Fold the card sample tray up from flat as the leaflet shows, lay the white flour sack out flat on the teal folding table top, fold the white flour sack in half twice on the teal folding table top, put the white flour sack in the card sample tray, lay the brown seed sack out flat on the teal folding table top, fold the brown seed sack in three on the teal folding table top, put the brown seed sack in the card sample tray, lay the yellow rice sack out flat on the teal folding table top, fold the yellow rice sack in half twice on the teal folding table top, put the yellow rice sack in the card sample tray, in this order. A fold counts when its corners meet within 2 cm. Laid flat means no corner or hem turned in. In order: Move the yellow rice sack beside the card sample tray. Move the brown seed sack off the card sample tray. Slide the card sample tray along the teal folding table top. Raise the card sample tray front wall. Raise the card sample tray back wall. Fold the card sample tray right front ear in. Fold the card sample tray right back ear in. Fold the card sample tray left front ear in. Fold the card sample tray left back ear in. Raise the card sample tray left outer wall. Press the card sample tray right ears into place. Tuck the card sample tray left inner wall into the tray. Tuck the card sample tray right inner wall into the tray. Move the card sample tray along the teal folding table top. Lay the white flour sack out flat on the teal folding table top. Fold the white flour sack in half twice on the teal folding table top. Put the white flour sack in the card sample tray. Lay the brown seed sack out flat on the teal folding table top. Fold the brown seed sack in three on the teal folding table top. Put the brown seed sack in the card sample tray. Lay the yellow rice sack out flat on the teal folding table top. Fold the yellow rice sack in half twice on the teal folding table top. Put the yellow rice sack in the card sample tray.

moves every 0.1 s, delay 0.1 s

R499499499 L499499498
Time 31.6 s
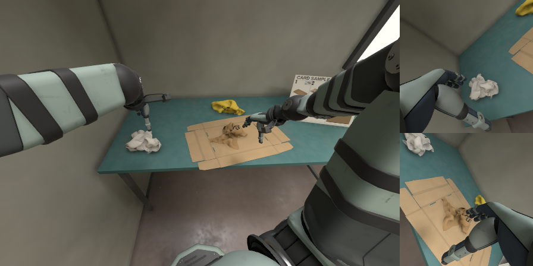C544 R551595349500600500459500591080t513490603i518589604m503590605r489590602e548505275 L449576344500600500542500409081t513510603i518411604m503411605r489410602e446514252 E476544

E510505
R500499498 E535516
E565530
E583538
E580537
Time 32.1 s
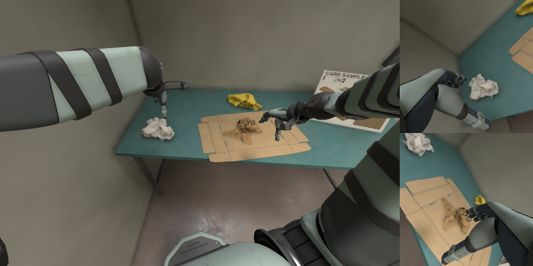C549 R571594340500600500475500597080t513490603i518589604m503590605r489590602e555503267 L468574351500600500526500403081t513510603i518411604m503411605r489410602e451513261 E486549

E555525
hold
hold
hold
hold
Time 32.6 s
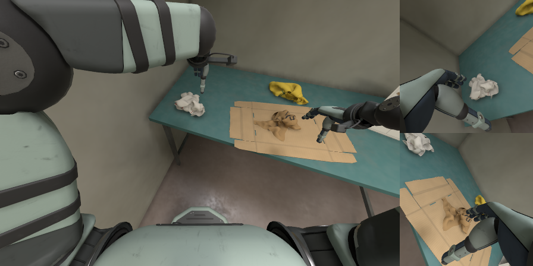C555 R595592321500600500499500600080t513490603i518589604m503590605r489590602e562501254 L498572356500600500502500400081t513510603i518411604m503411605r489410602e460510273 E500555

hold
L499500499
L499499499
R499495499e500496502 L499495499e501497501
R499487499e500488502 L499487499e501489501
R499479499e500481501 L499479498e501482501
R499474499e500479499 L499475498e501479500
R499474499e499479499 L499474498e501479500
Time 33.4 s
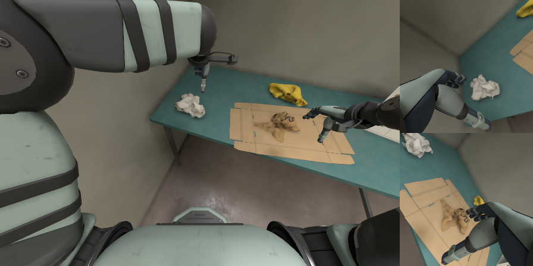C555 R595591321500600500499500600080t513490603i518589604m503590605r489590602e562501253 L498572356500600500502500400081t513510603i518411604m503411605r489410602e460510273 E500555

R499477499e500480501 L499478499e501481501
R499481499e501481503 L499482500e500481503
R499488499e503484505 L499489499e500484504
hold
hold
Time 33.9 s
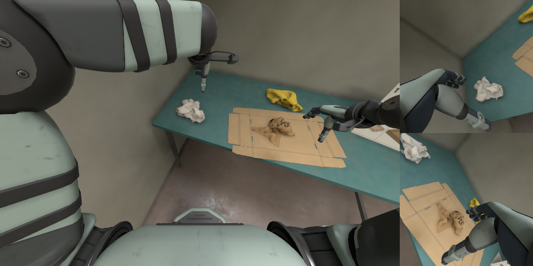C555 R595591321500600500499500600080t513490603i518589604m503590605r489590602e562501254 L499572357500600500502500400081t513510603i518411604m503411605r489410602e460510273 E500555

hold
L498498499
L498498499
B501498499
B505493495
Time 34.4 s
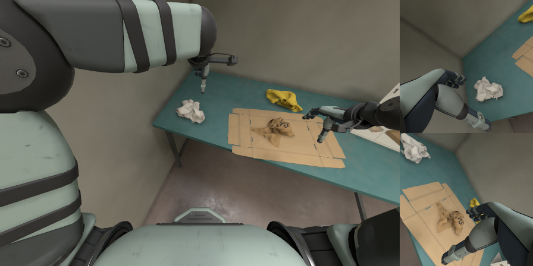C555 R595592321500600500499500600080t513490603i518589604m503590605r489590602e562501254 L498572357500600500502500400081t513510603i518411604m503411605r489410602e460510273 E500555

B510485490
B515476484
B520467479
B524460475
B528454471
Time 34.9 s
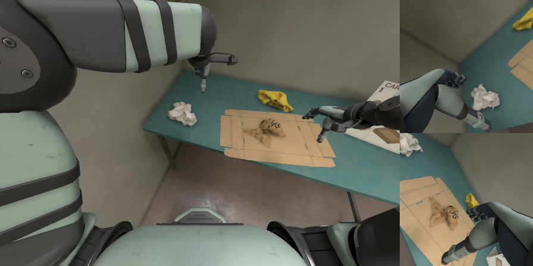C555 R595591321501600500499500600080t513490603i518589604m503590605r489590602e564501255 L499572357501600500502500400081t513510603i518411604m503411605r489410602e461511274 E500555

B531449467
B533445465
B534444464
B534444463
B534443463
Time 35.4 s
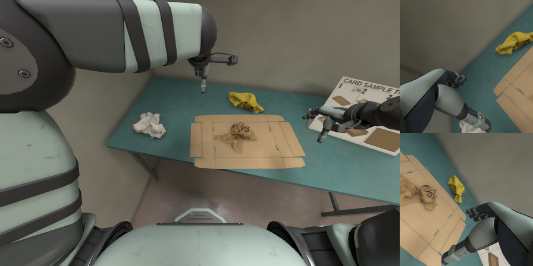C555 R595592321500600500499500600080t513490603i518589604m503590605r489590602e562501253 L499572357500600499502499400081t513510603i518411604m503411605r489410602e460510273 E500555

B533445465
B531448467
B529453470
B525459474
B521467478
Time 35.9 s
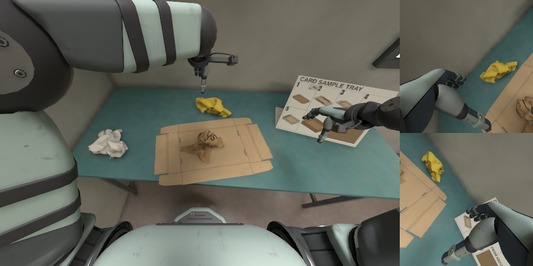C555 R595592321500600500499500600080t513490603i518589604m503590605r489590602e561501253 L498572356500600499502499400081t513510603i518411604m503411605r489410602e459510272 E500555

B516474483
B511482488
B506491494
hold
hold
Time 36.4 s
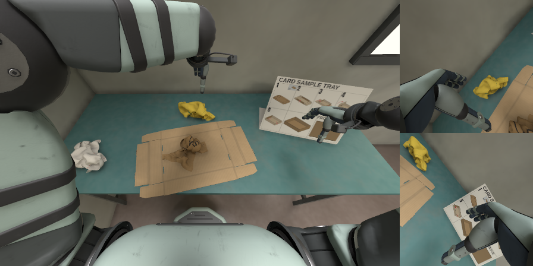C555 R594592320500600500499500600080t513490603i518589604m503590605r489590602e560501253 L498572356500600499502499400081t513510603i518411604m503411605r489410602e458510272 E500555

hold
hold
hold
hold
L496500499
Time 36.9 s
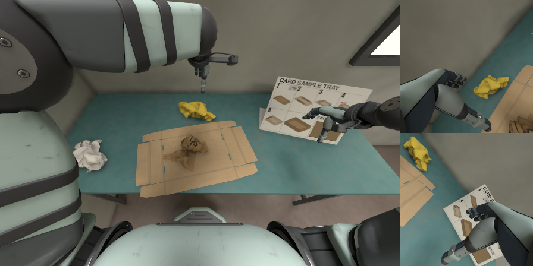C555 R595592321500600500499500600080t513490603i518589604m503590605r489590602e562501254 L499572357500600500502500400081t513510603i518411604m503411605r489410602e460511273 E500555

R497498498 L490501499500501500500
L483504500500503499500
L477508502499504499500e477501508
L473511502499505500500e471503511
L469515501500507500500e465504510
